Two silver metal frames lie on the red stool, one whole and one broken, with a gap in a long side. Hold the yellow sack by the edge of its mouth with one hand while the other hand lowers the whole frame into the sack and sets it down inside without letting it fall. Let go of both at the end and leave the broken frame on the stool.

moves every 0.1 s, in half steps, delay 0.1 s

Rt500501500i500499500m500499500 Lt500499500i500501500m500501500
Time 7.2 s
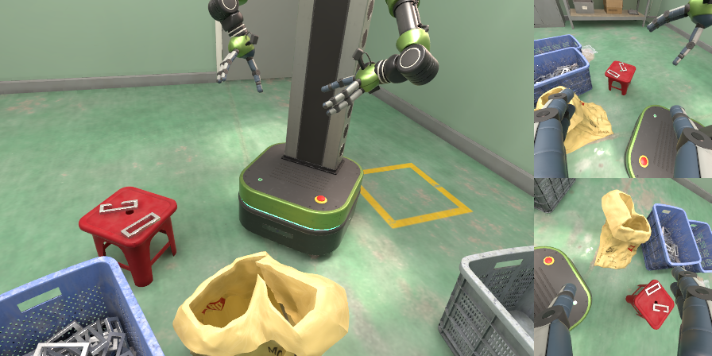C534 R481585508504579439422464449126t500425646i512574647m488574647e509489591 L543580471416554507507499600126t500575645i512426647m488426647e587495517

R488496494501506497500t500509500i500491500m500491500 L498494492502494499500t500491500i500509500m500509500
R472492482500514496500t500512500i500488500m500488500 L495486480506488499500t500488500i500512500m500512500
R450486469503526492500t500511500i500489500m500489500 L492478464511478499500t500489500i500511500m500511500
R431482457505536491500t500510499i500490499m500490499 L488470451514468498500t500489500i500511500m500511500
R418478448504544489500t500511500i500489500m500489500 L485464441518462496500t500489500i500511500m500511500
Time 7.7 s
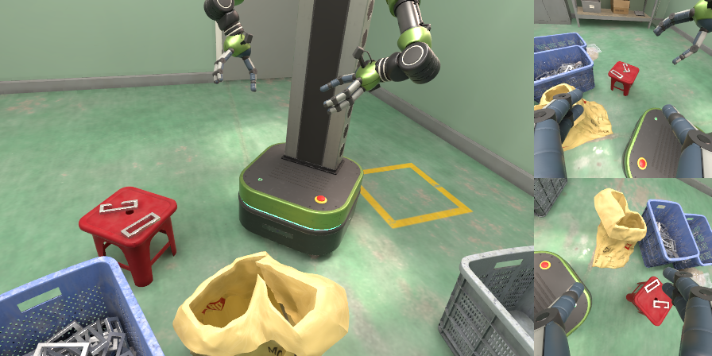C534 R476583504500580440416467456107t500437646i512561647m488561647e509489589 L543577468416555502499495600107t500563646i512438647m488438647e587495517

R414476444505546487500t500511500i500489500m500489500 L483460437521458497500t500489500i500511500m500511500
R411476443505548487500t500512500i500488500m500488500 L483458435521458497500t500489500i500511500m500511500
R411476443505548487500t500511500i500489500m500489500 L483458435519456498500t500489500i500511500m500511500
R412476444505548487500t500511500i500489500m500489500 L483458435519456498500t500489500i500511500m500511500
R410474445504548489500t500502500i500498500m500498500 L483458435519456498500t500498500i500502500m500502500
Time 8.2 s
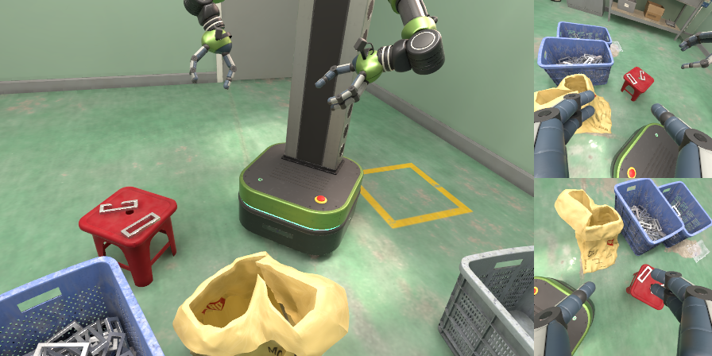C534 R458579493488583445404477485073t500454646i512544647m488544647e503493578 L539569454420558485470482594074t500546646i512455647m488455647e587495519

R409474443504548489500t500510499i500492499m500492499 L483458435519458498500t500490499i500508499m500508499
R411474443505548487500t500501500i500499500m500499500 L483458435519458498500t500499500i500501500m500501500
R411474443505548487500t500510498i500492499m500492499 L483458435520458500500t500489498i500508499m500508499
R411474443505546487500t500501500i500499500m500499500 L483456435520456500500t500498500i500501500m500501500
R411474443503546488500t500508499i500494499m500494499 L483456435521456497500t500501500
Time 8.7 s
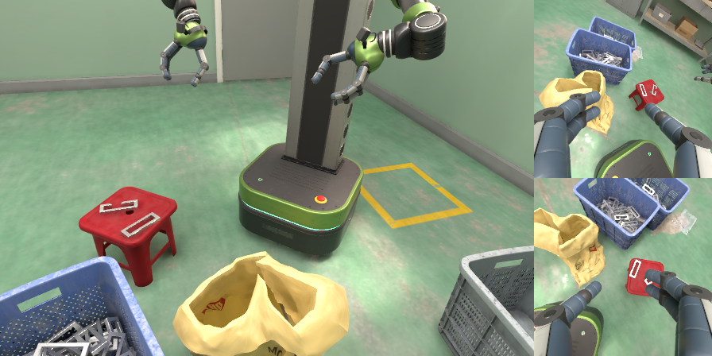C534 R439574481478586454403485518057t500463645i512537646m488537646e493495568 L536561439428563471443471577057t500537645i512462646m488462646e587495520

R412474444503548488500t500498501i500501501m500501501 L483456435521456497500
R410474445504548489500 L483458435519456498500t500502500
R412474444506548488500 L483458435519458498500
R421476449504542489500 L483458435519458498500
R435480456502534490500 L482456433519458498500
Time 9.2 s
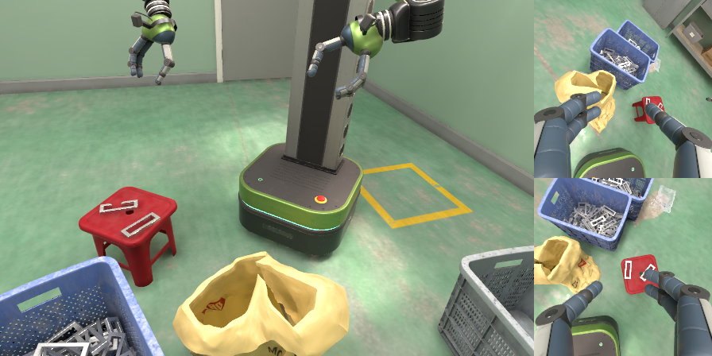C534 R420569469472590465413492549057t500463646i512537647m488537647e481495556 L532553425441570460422463551060t500539645i512462646m488462646e588495521

R456486472501524493500 L482456433519456498500
R475490485 L482456433519456498500
L483456435519456498500
L483456435519458498500
R501498502 L482456433519458498500
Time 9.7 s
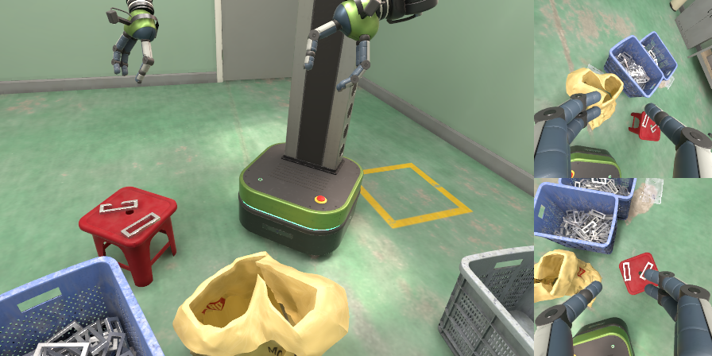C534 R412567464472591470421495561058t500462646i512537647m488537647e474493550 L529544411456578455410460519060t500539645i512462646m488462646e588495517

L482456433519458498500
L481456432519456498500
L482458433519456498500
L485462441516462497500
L487468453514470498500
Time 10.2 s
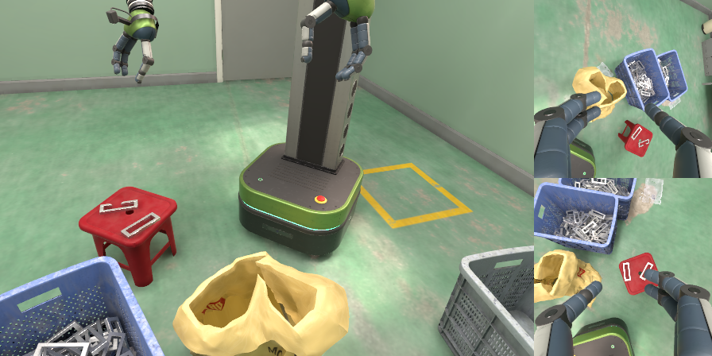C534 R412567464472591470421495561058t500462646i512537647m488537647e474493550 L525536397472585455409462486060t500539645i512462646m488462646e585495507

L492476469510480498500
L495486485504488500500
L499494494
L502498499500498500500
hold
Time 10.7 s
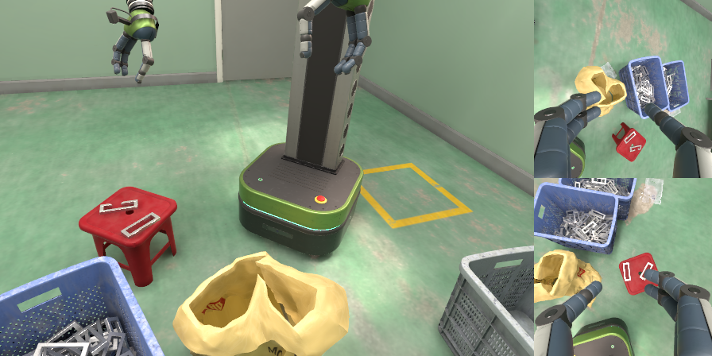C534 R412567464472591470421495561058t500462646i512537647m488537647e474493550 L524533391478587457411464473060t500539645i512462646m488462646e582494501

hold
hold
hold
L502498504
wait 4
R501496502
hold
Re503510501 Le499510498
hold
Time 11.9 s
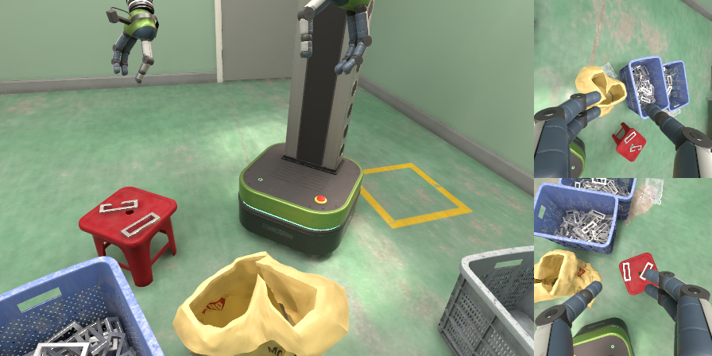C534 R412567464472591470421495561058t500462646i512537647m488537647e474493550 L524533391478587457411464473060t500539645i512462646m488462646e582494501

Re504522503 Le498522496
Re504526503 L501496502e498524496
Re504532503 Le497530495
Re504534503 Le497532495
Re504536503 Le497534493
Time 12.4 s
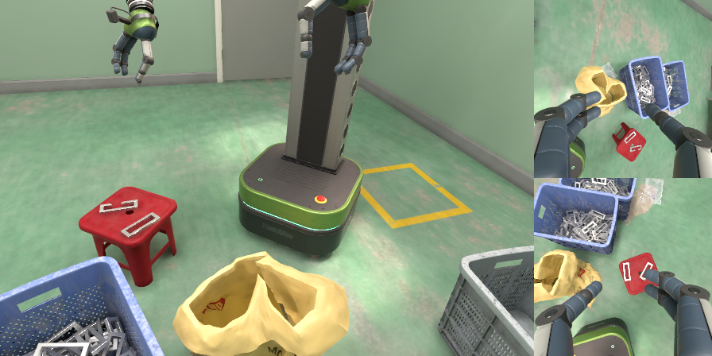C534 R412567464472591470421495561058t500462646i512537647m488537647e475498551 L524533391478588457411464473060t500539645i512462646m488462646e582499501

Re504540503 Le497536493
Re504542503 L503496501e496540491
Re503546501 Le495544489
Re503548501 Le496546486
Re500552500 Le496548486
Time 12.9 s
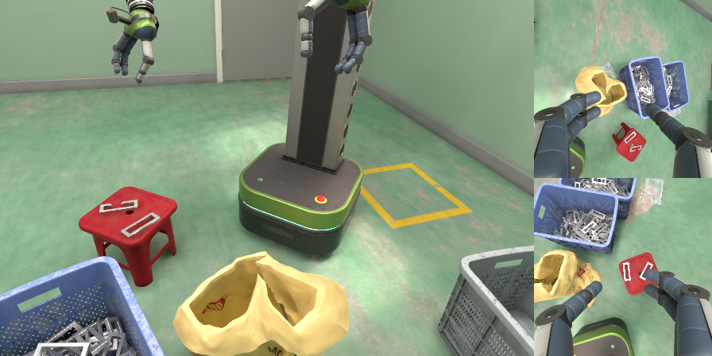C534 R412567464472591470421495561058t500462646i512537647m488537647e476506552 L524533391478587457411464473060t500539645i512462646m488462646e582506500

Re500552500 Le495550485
Re499554498 L501498502e494550483
Re499554498 Le493550481
Re496554497 Le493550481
Re496554495 Le492550479
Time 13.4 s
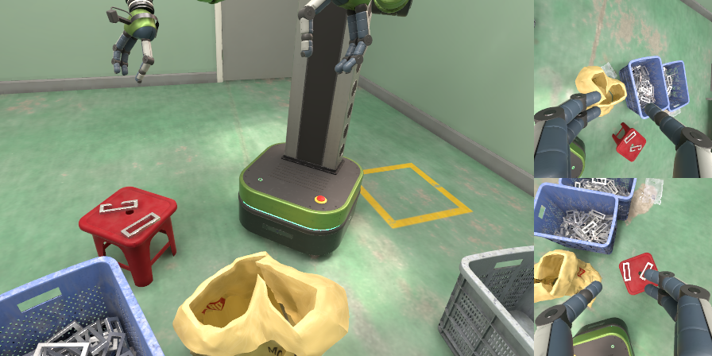C534 R412567464472591470421495561058t500462646i512537647m488537647e476517552 L524533391478587457411464473060t500539645i512462646m488462646e581517497

Re495554494 Le492550477
Re495554494 Le492550477
Re492554493 Le491548476
Re492552493 Le490548474
Re491552491 Le490548474
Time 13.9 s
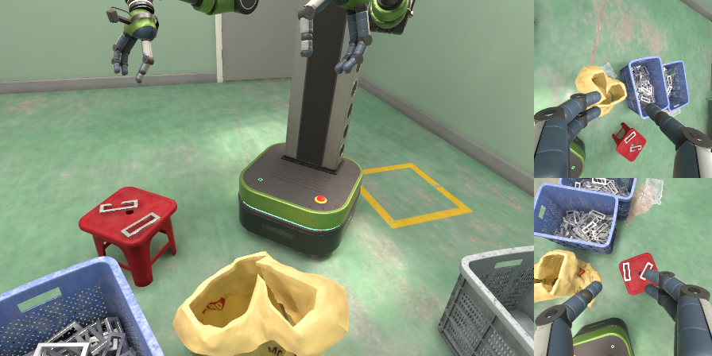C534 R412567464472591470421495561058t500462646i512537647m488537647e476528551 L524532391478587457411464473060t500539645i512462646m488462646e579527493

Re490552489 Le489546472
Re490552489 Le489546472
Re488550488 Le488546470
Re487550486 Le488544470
Re487550486 L501500502e487544468
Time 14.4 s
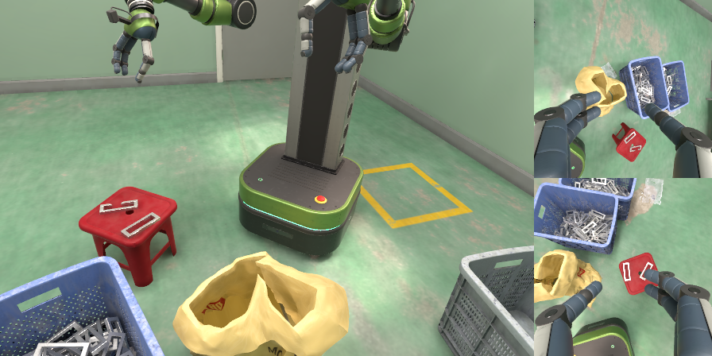C534 R412567464472591470421495561058t500462646i512537647m488537647e474539550 L524532391478587457411464473060t500539645i512462646m488462646e577537488

Re486550484 Le487542468
Re486550484 Le486542467
Re483550484 Le486540467
Re483546484 Le487538468
Re486538484 Le489532472
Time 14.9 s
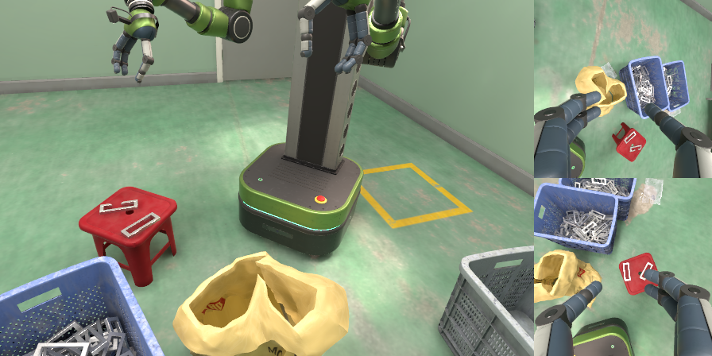C534 R412567464472591470421495561058t500462646i512537647m488537647e471549547 L524533391478587457411464473060t500539645i512462646m488462646e575546482

Re488532488 Le491526476
Re490526489 L501500502e492520479
R501500502e491522491 Le493518481
Re492518493
hold
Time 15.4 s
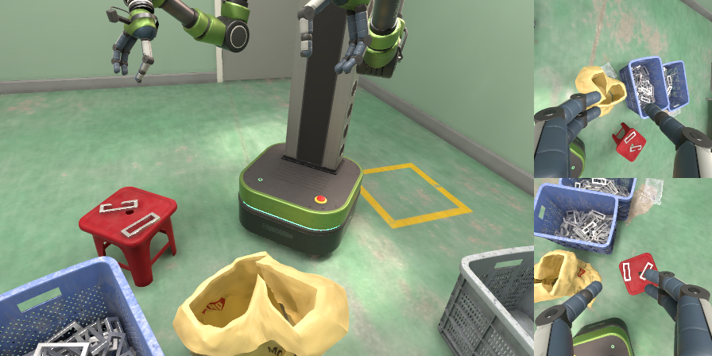C534 R412566464472591470421495561058t500462646i512537647m488537647e469556545 L524533391478587457411464473060t500539645i512462646m488462646e573552477

Re495512494 Le496508491
hold
hold
hold
hold
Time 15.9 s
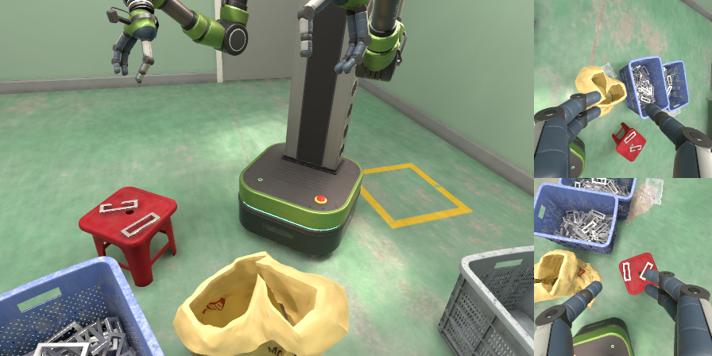C534 R412567464472591470421495560058t500462646i512537647m488537647e468558544 L524533391478587457411464473060t500539645i512462646m488462646e573553475

R503500501
R503504501 L503504501
R501510502e499512498 L503512501e499512498
R501518502e498520496 L503520501e499520498
R500528500e498530496 L501528502e498530496
R500534500e498536496 L501534502e499536498
R501542502e499544498 L501542502e499544498
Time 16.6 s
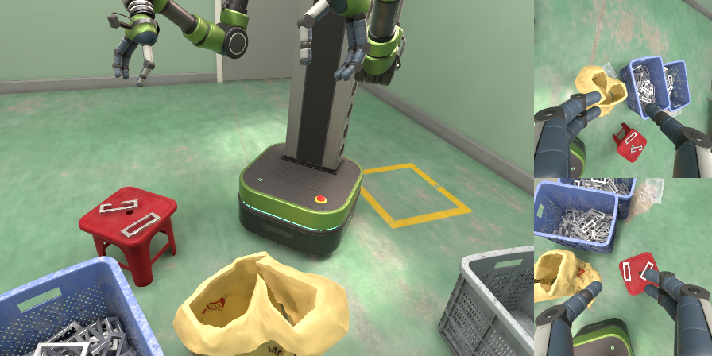C534 R412570464472591470421495561058t500462646i512537647m488537647e468561544 L524536391478588457411464473060t500539645i512462646m488462646e573556475

R501550502e499550498 L501550502e500550500
R501558502e503554501 L501558502e501554502
R501566502e504556503 L501564502e503558505
R501564502e503556501 L501564502e503558505
R501560502e503556501 L501560502e502556504
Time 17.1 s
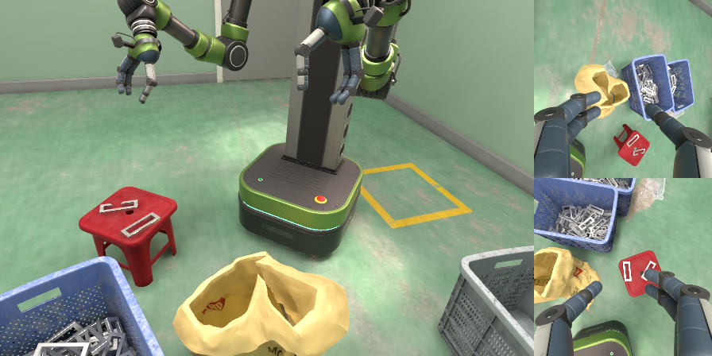C534 R412582464472591470421495560058t500462646i512537647m488537647e468571544 L524548391478588457411464473060t500539645i512462646m488462646e573566476

R501554502e500554500 L501554502e500554500
R503554501e499554498 L501552502e499554498
R503554501e499554498 L501552502e499554498
R502554499e499554498 L500554500e499554498
R500550500e499554498 L500552500e499554498
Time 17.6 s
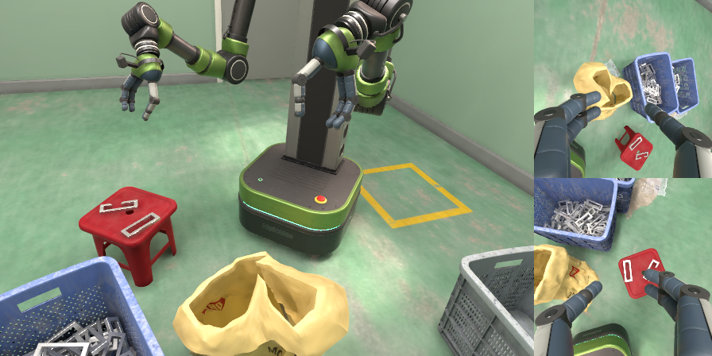C534 R412594464472591470421495561058t500462646i512537647m488537647e469583544 L524560391478588457411464473060t500539645i512462646m488462646e573578476

R500552500e499554498 L503554501e499554498
R501552502e499554498 L503552501e499554498
R501554502e500554500 L503554501e500554500
R501552502e500554500 L501552502e499554498
R501552502e499554498 L501552502e499554498
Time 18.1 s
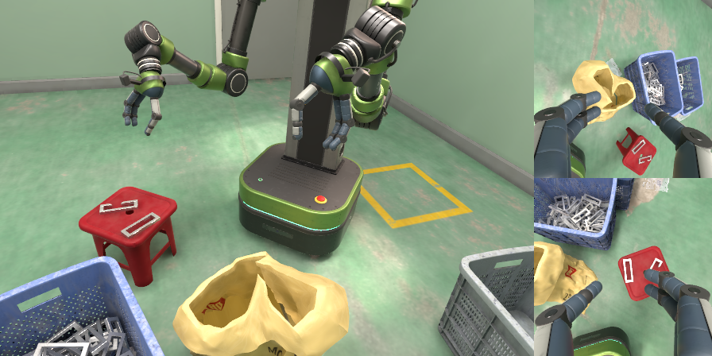C534 R412605464472591470421495560058t500462646i512537647m488537647e468594544 L524571391478587457411464473060t500539645i512462646m488462646e573589476

R501554502e499554498 L501554502e499554498
R501554502e499554498 L501554502e499554498
R500554500e499554498 L501552502e499554498
R500552500e499554498 L501552502e499554498
R500554500e499554498 L500554500e500554500
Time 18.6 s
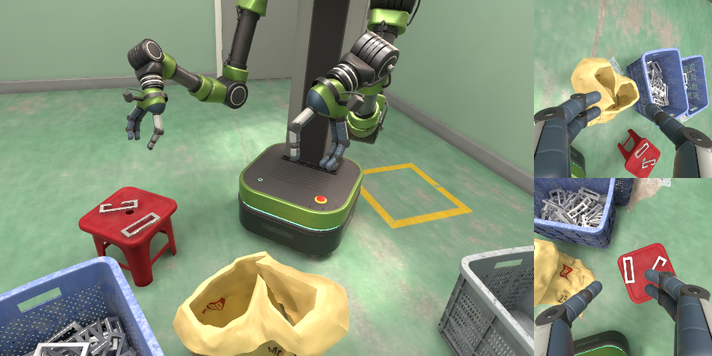C534 R412616464472591470421495561058t500462646i512537647m488537647e468606544 L524582391478588457411464473060t500539645i512462646m488462646e573601476

R501554502e500554500 L500554500e500554500
R501552502e500554500 L501554502e499554498
R501554502e500554500 L501554502e500554500
R501552502e499554498 L501552502e499554498
R501552502e499554498 L501550502e499554498
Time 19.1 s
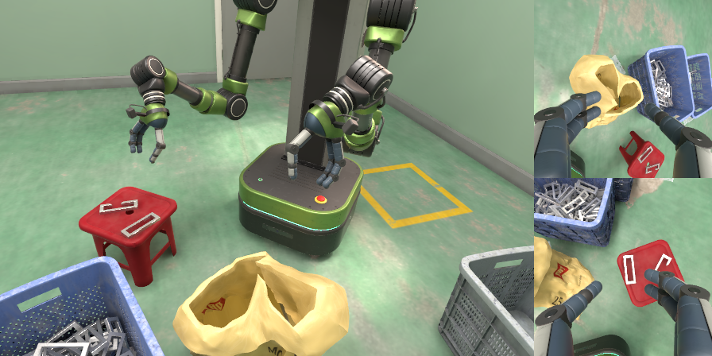C534 R412628464472591470421495561058t500462646i512537647m488537647e468617544 L524594391478588457411464473060t500539645i512462646m488462646e573612476

R500552500e499554498 L501552502e499554498
R500554500e499554498 L501554502e500554500
R500552500e499554498 L500552500e499554498
R503552501e499554498 L502552499e499554498
R503554501e500554500 L502554499e500554500
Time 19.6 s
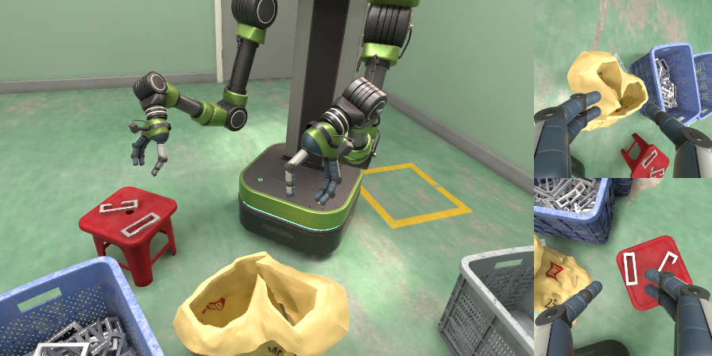C534 R412639464472591470421495561058t500462646i512537647m488537647e468628544 L524605391478587457411464473060t500539645i512462646m488462646e573623476

R501554502e500554500 L501554502e500554500
R500552500e499554498 L501552502e499554498
R500554500e499554498 L501554502e500554500
R500552500e499554498 L501552502e499554498
R501552502e499554498 L501554502e500554500
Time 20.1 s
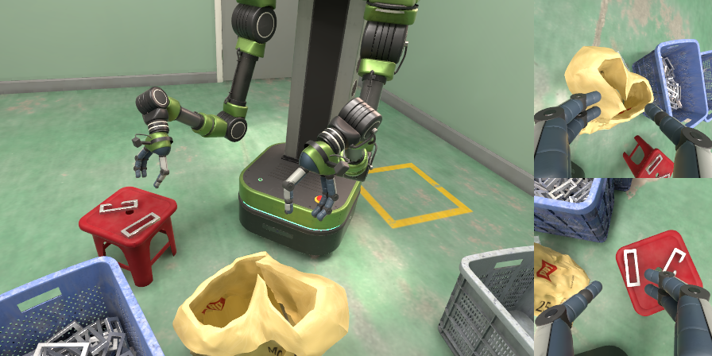C534 R412650464472591470421495561058t500462646i512537647m488537647e468639544 L524616391478587457411464473060t500539645i512462646m488462646e573635476

R501552502e500554500 L500554500e499554498
R501552502e499554498 L500552500e499554498
R500550500e499554498 L500550500e498552496
R500544500e496552497 L501544502e497552495
R500538500e495550494 L501538502e496548491
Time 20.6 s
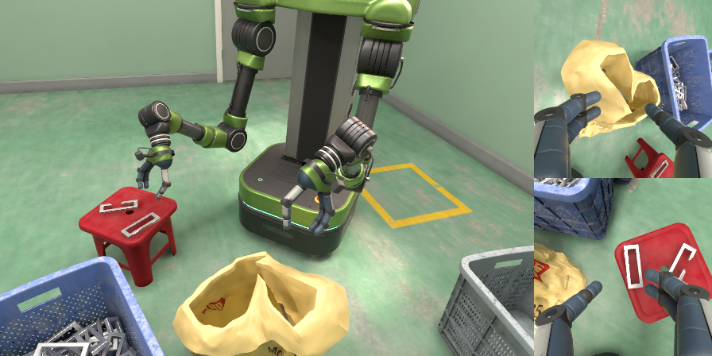C534 R412661464472591470421495561058t500462646i512537647m488537647e468651544 L524627391478588457411464473060t500539645i512462646m488462646e573646476

R501530502e496540495 L501530502e497538493
R501522502e498528496 L501522502e498526496
R500512500 L503514501
hold
hold
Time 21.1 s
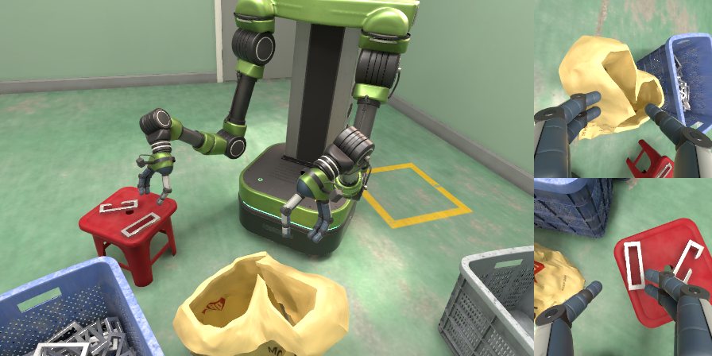C534 R412666464472591470421495561058t500462646i512537647m488537647e468658544 L524632391478587457411464473060t500539645i512462646m488462646e573653475

hold
L500500500
R501500502
hold
R498502501 L500502500500498500500
R490518498 L494512496504492503500t500496500i500503500m500503500
R478538495 L489528490505484506500t500498500i500502500m500502500
R461564492501500502500 L482544484510474511500t500496500i500503500m500503500
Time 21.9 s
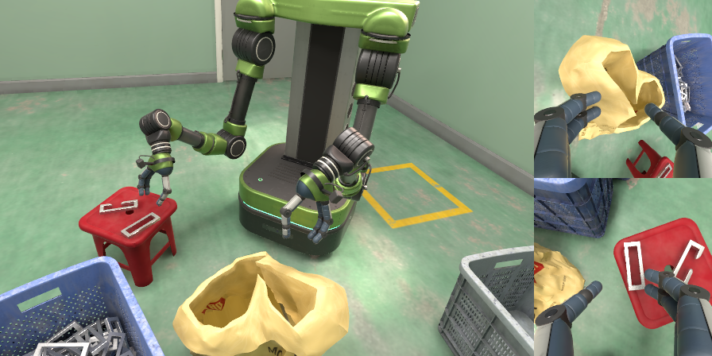C534 R412667464472591470421495560058t500462646i512537647m488537647e468658544 L524633391478588457411464471059t500538645i512462646m488462646e573653475

R451582490 L475558479513466514500t500501500i500501500m500501500
R448588489 L473564475515460517500t500501500
R452582492 L473568475515460517500t500496500i500504500m500504500
R466568494 L478572482511466515500t500496500i500502500m500502500
R480554494 L485574487507474510500t500489498i500508499m500508499
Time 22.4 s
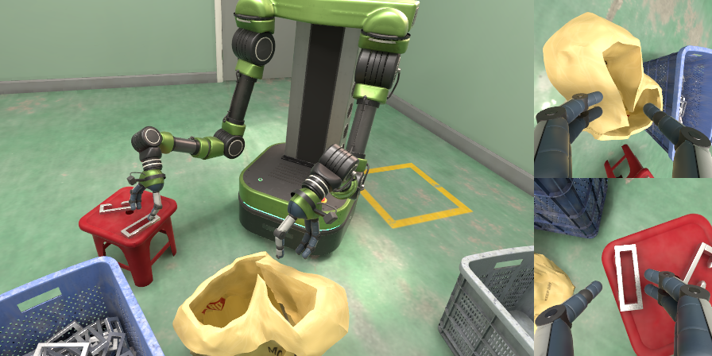C534 R403683462471591470421495560058t500462646i512537647m488537647e466658544 L519645387479589461424460448054t500536645i512465646m488465646e572655480

R489544496 L493576494503486507500t500498500i500502500m500502500
R495536498 L501576502502492504500t500491498i500508499m500508499
R497524499 L506570504t500503501i500499500m500499500
L506562504i500499501
L504540503i500496501m500497501
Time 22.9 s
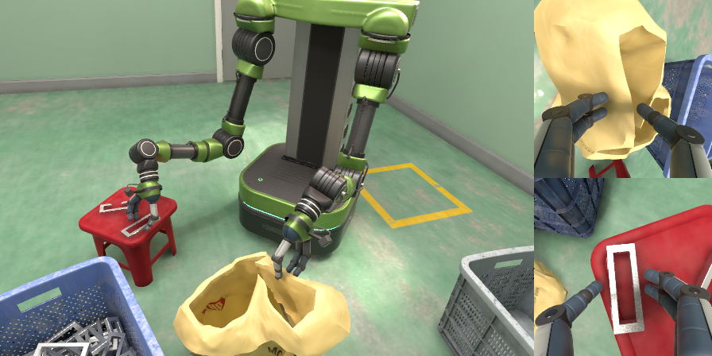C534 R400692461471591470421494560058t500462646i512537647m488537647e466658544 L517660385479590462433458438038t500527644i512472646m488472646e574658486

Li500497501
L501506502
Li500498501
hold
hold
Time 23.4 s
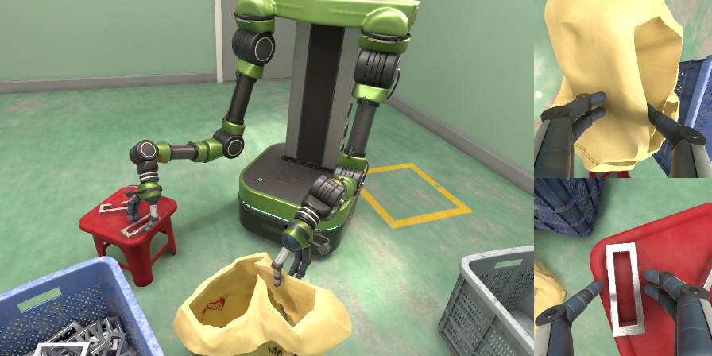C534 R400693461471591470421494560058t500462646i512537647m488537647e466658544 L518665386479590461433458438046t500532645i512468647m488469647e575659489

Rt500505500i500495500m500495500 Lt500495500i500505500m500505500
Li500506499
Rt500505500i500495500m500495500 Lt500495500i500506499m500505500
Rt500505500i500494500m500494500 Lt500495500i500506499m500505500
Rt500505500i500494500m500494500 Lt500495500m500505500
Rt500505500i500494500m500494500 Lt500495500i500505500m500505500
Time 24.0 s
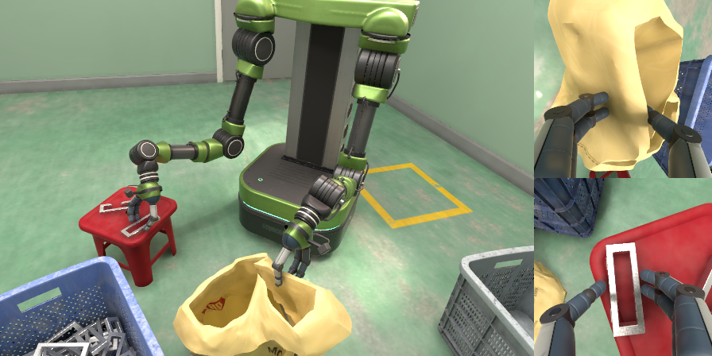C534 R400693461471591470421494560045t500469646i512531647m488531647e466658544 L518665386479590461433458438035t500526645i512473647m488475647e575659489

Rt500506499i500494499m500494499 Lt500495500i500505500m500505500
Rt500501499i500494499m500499499 Lt500495500i500505500m500506500
Ri500494499 Lt500495500i500506500m500506500
Ri500495500 Lt500494500i500506500m500506500
Ri500499500 Lt500494499i500507499m500506499
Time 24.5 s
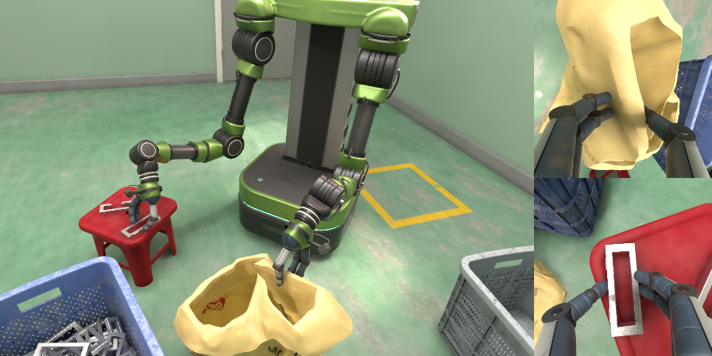C534 R400693461471591470421494560038t500471645i512523646m488529647e466658544 L518666386479590461433458438025t500521646i512476647m488481647e575659489

Rt500508499i500495499m500494499 Lt500494499i500507499m500507499
Rt500517495i500489496m500487497 Lt500494499i500508499m500507499
Rt500523492i500483494m500482495 Lt500499499
Li500507499m500506499
Rt500518494i500483494m500482495 Lt500501500i500507499m500507499
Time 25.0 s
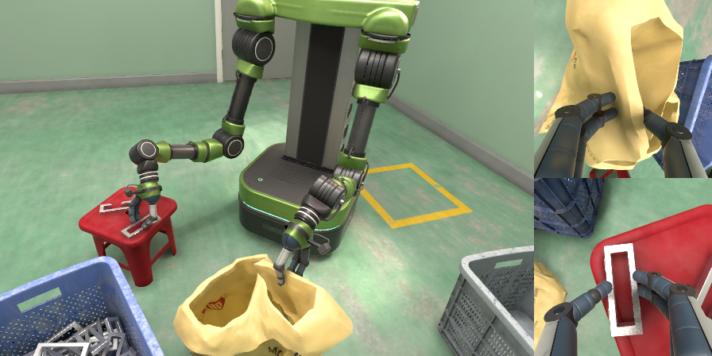C534 R400692461471591470421495560029t500477643i512521646m488526646e466658544 L518665386479590461433458438016t500518646i512482648m488487647e575659489

Rt500518494 Li500507499
Li500507499m500506499
Lt500499500i500507499m500507499
Li500507499
Li500507499m500507499
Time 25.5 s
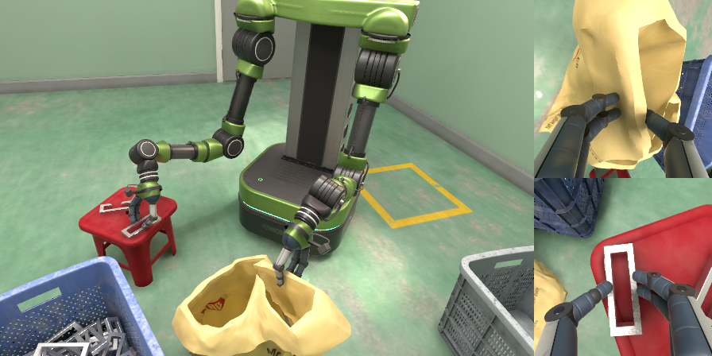C534 R400692461471591470420495560029t500477643i512521646m488525646e466658544 L518666386479590461433458438014t500520646i512487648m488491648e575659489

Li500507499m500507499
Li500507499m500507499
Li500508499
Li500508499
Lt500497499i500503498
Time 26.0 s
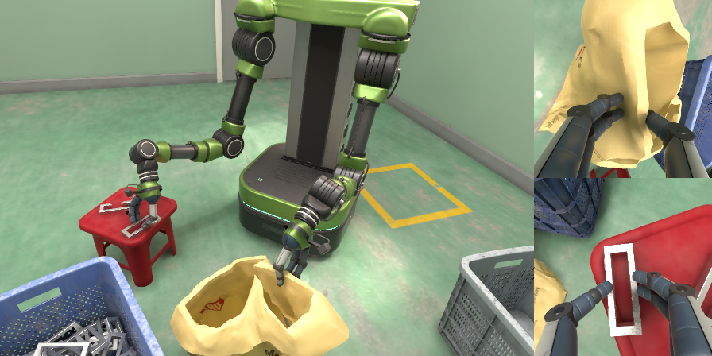C534 R400692461471591470420495560029t500477643i512521646m488525646e466658544 L518666386479590461433458438009t500521646i512493648m488496648e575659489

Lt500489496i500509495m500510495
Lt500480492i500514492m500516492
Lt500476489i500518491m500520489
Lt500481491
R501490502 L502498513
